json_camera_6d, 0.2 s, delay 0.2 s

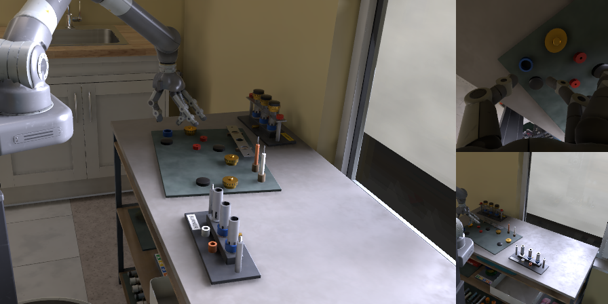R -215 -124 1851, -2 92 39, 91 18 -36, 55, tips 0 -40 176, 30 125 157, 0 38 178, -30 122 159. Base. Camera 759, 6 -91 -42
{"arm": {"position": [-0.215, -0.124, 1.851], "rotation": [0.404, -0.352, 0.844, 0.914, 0.179, -0.363], "gripper": 0.055, "thumb": [0.000, -0.040, 0.176], "index": [0.030, 0.125, 0.157], "middle": [0.000, 0.038, 0.178], "ring": [-0.030, 0.122, 0.159]}, "base": [0.000, 0.000, 0.000]}

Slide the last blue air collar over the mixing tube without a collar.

{"arm": {"position": [-0.222, -0.108, 1.879], "rotation": [0.407, -0.356, 0.841, 0.913, 0.182, -0.365], "gripper": 0.055, "thumb": [0.000, -0.041, 0.176], "index": [0.030, 0.125, 0.157], "middle": [0.000, 0.039, 0.178], "ring": [-0.030, 0.126, 0.156]}, "base": [0.000, 0.000, 0.000]}
